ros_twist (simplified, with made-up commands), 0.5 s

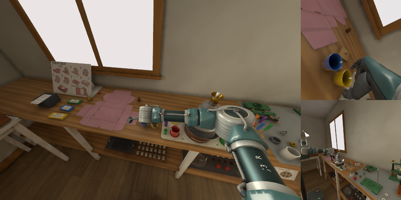R 543 89 61, 10 -32 -94, 96 29 0, 43, tips 15 7 124, 15 87 125, 6 43 74, -10 40 66, -22 39 59. Base. Camera 136 18 607, 73 18 -66, 23 -97 0

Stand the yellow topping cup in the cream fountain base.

twist: {linear: {x: 0.000, y: 0.002, z: -0.025}, angular: {x: 0.00, y: 0.00, z: 0.00}}
gripper: {position: 0.032}
thumb: {thumb_x: 0.000, thumb_y: 0.012, thumb_z: 0.000}
index: {index_x: 0.000, index_y: -0.017, index_z: 0.000}
middle: {middle_x: 0.000, middle_y: 0.000, middle_z: 0.000}
ring: {ring_x: 0.000, ring_y: 0.000, ring_z: 0.000}
little: {little_x: 0.000, little_y: 0.000, little_z: 0.000}
cmd_vel: {linear: {x: 0.000, y: 0.000}, angular: {z: 0.000}}
